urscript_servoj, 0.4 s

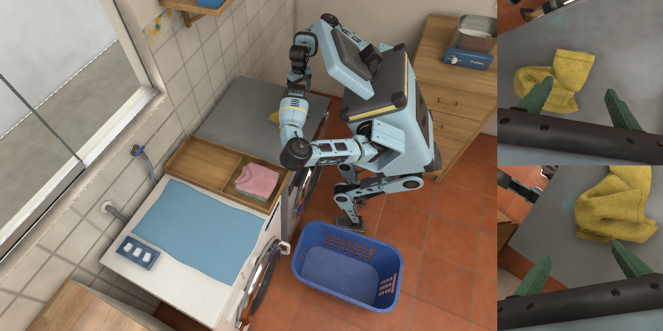R joints 139 34 -88 112 -67 91 -55, 428 -99 971, -8 10 -99, 72 70 1, 92. L joints 143 36 -92 120 103 -83 42, 433 98 960, 12 -12 -99, 67 74 0, 80. Torso joints 321. Base. Camera 244 1070 2023, 24 -53 -82, -95 -28 -10
servoj([2.4318, 0.5933, -1.5273, 1.9547, -1.1748, 1.5865, -0.9566]) # right
rq_move(41) # right
servoj([2.4978, 0.6329, -1.6027, 2.0991, 1.7982, -1.4534, 0.7377]) # left
rq_move(70) # left
set_torso([0.321])
set_base([0.000, 0.000, 0.0000])

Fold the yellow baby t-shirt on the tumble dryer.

servoj([2.4170, 0.5947, -1.5702, 1.9166, -1.1985, 1.5232, -0.7554]) # right
rq_move(53) # right
servoj([2.4663, 0.6457, -1.6133, 2.1245, 1.7273, -1.3984, 0.7543]) # left
rq_move(81) # left
set_torso([0.322])
